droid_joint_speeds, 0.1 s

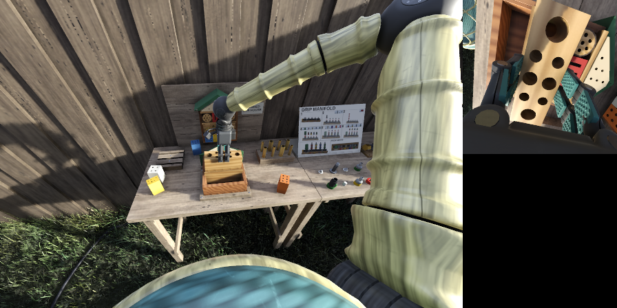R joints 134 31 39 115 -60 -53 -25, 668 -131 176, 1 5 -100, 99 -15 0, 56. Torso joints 664. Base. Camera 131 -23 669, 72 -20 -67, -27 -96 0

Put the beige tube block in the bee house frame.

[-0.02, 0.01, -0.02, 0.00, -0.02, 0.03, -0.01, 0.62, 0.000, 0.000, 0.000, 0.00]
